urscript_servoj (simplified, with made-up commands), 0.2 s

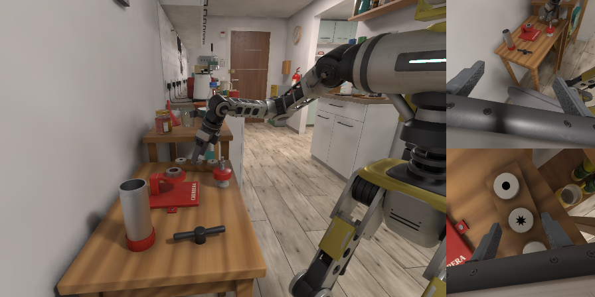R joints -24 56 25 112 -138 83 51, 348 -525 815, 28 -29 -91, -71 -70 1, 64. L joints 21 57 20 124 -62 86 -51, 349 227 1117, 29 -85 -45, -91 -10 -40, 110. Torso joints 373. Base. Camera 609 168 1100, -44 -83 -33, -88 47 0
right: servoj([-0.4152, 0.9827, 0.4285, 1.9524, -2.4166, 1.4523, 0.8830])
right: rq_move(106)
left: servoj([0.3579, 0.9932, 0.3554, 2.1572, -1.0795, 1.5090, -0.8882])
left: rq_move(0)
set_torso([0.373])
set_base([0.000, 0.000, 0.0000])

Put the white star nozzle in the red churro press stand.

right: servoj([-0.3976, 0.9766, 0.3905, 1.9098, -2.4315, 1.4095, 0.8732])
set_base([0.000, 0.000, 0.0004])
